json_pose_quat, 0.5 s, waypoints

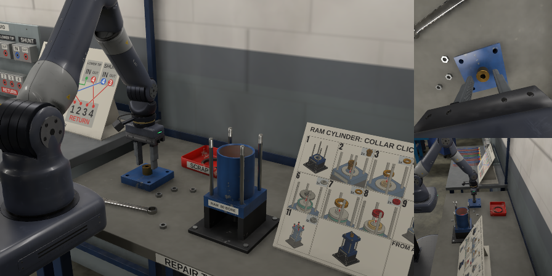R 487 73 61, 0 0 -100, 0 100 0, 46. Base. Camera -528 -850 665, 77 53 -36, 57 -82 -2
{"arm": {"position": [0.487, 0.073, 0.061], "rotation": [0.001, -0.001, -1.000, 0.002], "gripper": 0.046}, "base": [0.000, 0.000, 0.000]}

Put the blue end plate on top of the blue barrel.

{"arm": {"position": [0.486, 0.073, 0.042], "rotation": [-0.003, 0.002, -1.000, 0.000]}}
